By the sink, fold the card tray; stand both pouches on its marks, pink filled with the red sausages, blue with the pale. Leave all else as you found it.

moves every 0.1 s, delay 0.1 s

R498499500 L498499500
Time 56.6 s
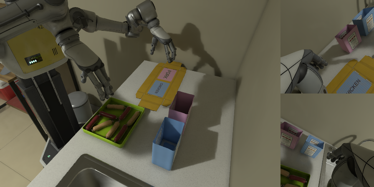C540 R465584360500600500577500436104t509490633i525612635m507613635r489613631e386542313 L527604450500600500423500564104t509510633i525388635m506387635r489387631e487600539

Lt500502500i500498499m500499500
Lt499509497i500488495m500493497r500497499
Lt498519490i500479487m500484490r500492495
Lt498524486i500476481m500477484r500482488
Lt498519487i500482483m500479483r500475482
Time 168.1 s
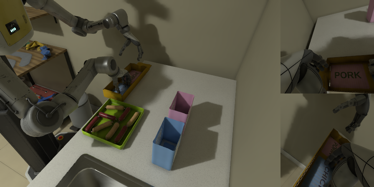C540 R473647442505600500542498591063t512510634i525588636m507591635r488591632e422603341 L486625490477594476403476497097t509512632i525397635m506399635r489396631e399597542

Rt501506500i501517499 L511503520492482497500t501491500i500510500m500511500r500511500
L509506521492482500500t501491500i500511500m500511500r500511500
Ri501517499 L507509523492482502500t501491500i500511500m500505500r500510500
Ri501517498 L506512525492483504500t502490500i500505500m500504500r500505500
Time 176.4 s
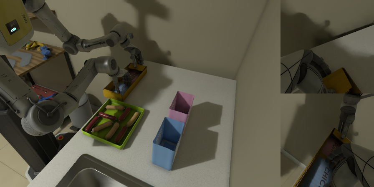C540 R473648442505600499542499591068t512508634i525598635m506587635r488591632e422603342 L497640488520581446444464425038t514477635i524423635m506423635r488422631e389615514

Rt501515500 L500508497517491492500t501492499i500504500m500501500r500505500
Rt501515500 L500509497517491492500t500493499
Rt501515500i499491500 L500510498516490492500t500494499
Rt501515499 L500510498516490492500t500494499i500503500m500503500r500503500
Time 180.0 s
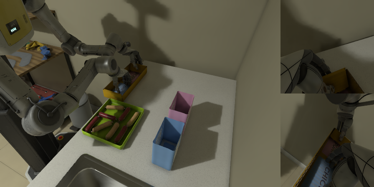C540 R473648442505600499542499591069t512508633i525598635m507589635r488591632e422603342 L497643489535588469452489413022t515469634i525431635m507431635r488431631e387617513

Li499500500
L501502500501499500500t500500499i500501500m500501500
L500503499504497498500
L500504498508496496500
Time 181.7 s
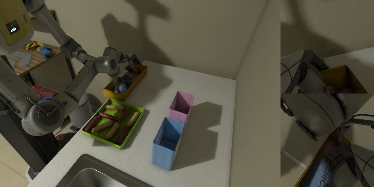C540 R473648442505600498542499591068t512508633i525598635m506587635r488591632e422603342 L497646488549587501467519408024t515469634i525429635m507429635r488429631e388618505

Rt501512500i500492501m500501500 L501501501498501501500t504462481i497522491m499512495r501507498
Rt501510500i500494501 L502499503494503503500t504464482i497523491m499512495r501508497
Rt501508501m500502501 L503497504489506505500t502472486i497523491m499513495r500508497
Rt501508501i500495501 L503495506486508507500t500478489
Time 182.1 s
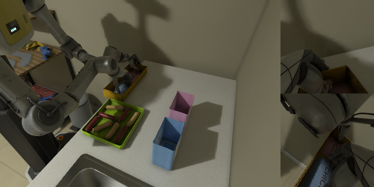C540 R473648442505600499542499591069t512508633i525598635m506588635r488591632e422603342 L497646488547588497465516408003t518453629i524434634m506433633r489432631e387618506

L504495506486508507500t501476488m500511496
Rt501511500i500494501m500501500 L504494505488506505500t501473486i497521491m500511496e502495514
Rt501514500i499492501m500501500 L503494504492504503500t501471485i498520492
Rt501515500m500499500 Lt501469484i499520492m500510496r500503500
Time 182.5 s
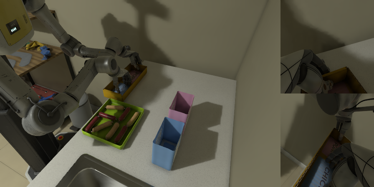C540 R473648442505600498542499591069t512508634i525597635m506588635r488591632e422603342 L497646489539589477455496411004t518456631i524437634m506436633r488435629e387617512

Rt501515500i500491501m500499500 Lt501468483m500510496
Rt501516500 L501495501500500500500t501466483i496520491m500511496
Rt501516500 Lt501466483r500504499
Rt501516500 Lt501466482
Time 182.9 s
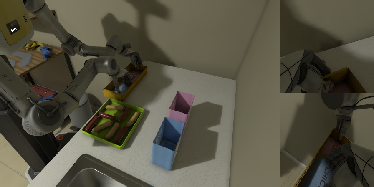C540 R473648442505600499542499591068t512508634i525598635m506587635r488591632e422603342 L498645489536589471453491412004t517458632i525438634m506437634r488437630e387616513

Rt501515500 Lt501466482i501521491
Rt501515500 Lt501465482
R498520496t501515500 Lt501465482i498519491
Rt501515500 Lt501464481i492516493
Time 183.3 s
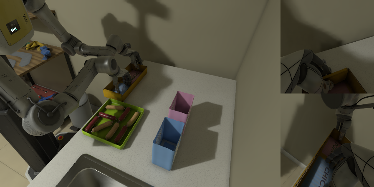C540 R473648442505600499542499591068t512508634i525597635m506587635r488591632e422603342 L498645490536589471453491412003t517458633i530440634m507438634r488438630e387616513

Rt501515500 Lt501464481i494517492m499509495
Rt501515500 Lt500465481i499519491
Rt501515499 Lt500465481
Rt501515499 Lt500465481i496518492
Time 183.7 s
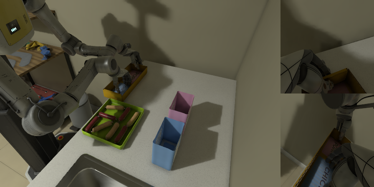C540 R473648442505600499542499591068t512508634i525598635m506587635r488591632e422603342 L498645489536589471453491412003t517458633i526439634m506438634r488438630e387616513

Rt501515500 L500497500502501500500t500464481i494516493
Rt501514500i500492500m500501500 L501496500506505501500t500464481i494517492
Rt501513500 L501496500511508501500t498470485i497515493m500507496
Rt501512500i500493500 L502495500514510502500t496478490i498511495m500505497r500501500
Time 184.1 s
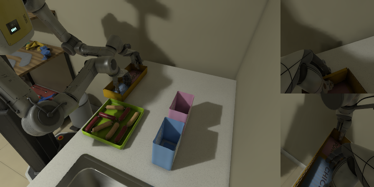C540 R473648442505600499542499591068t512508633i525598635m506587635r488591632e422603342 L498645489535590474451494413003t517458633i525439634m506438634r488438630e388616514

Rt501511500i500493501 L502495500516511502500t498488495i499506498m500502499
Rt501509500i500494501m500502500 L502495500516512502500t500498500i499501500m500499501r500499500
R498519497t501508500 L502495500516512502500t500499500i500499500m500498501r500498500
Rt501508501 L502497500516512502500t500499500m500497501e510492513
